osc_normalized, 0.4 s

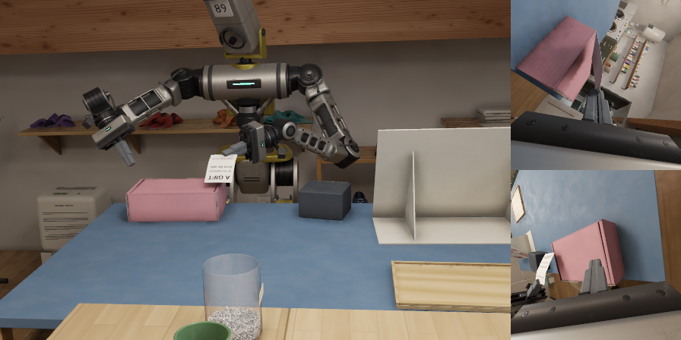R 579 -270 148, 32 51 -80, 3 -85 -53, 0. L 528 -2 152, 63 -74 -22, 31 -2 95, 0. Base. Camera 2241 282 537, -96 -12 -24, -11 99 -4

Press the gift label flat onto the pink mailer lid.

[0.006, 0.000, 0.000, 0.000, 0.000, 0.000, 1.00, 0.108, -0.600, -0.012, -0.004, 0.032, 0.097, 1.00, 0.000, 0.000, 0.000]
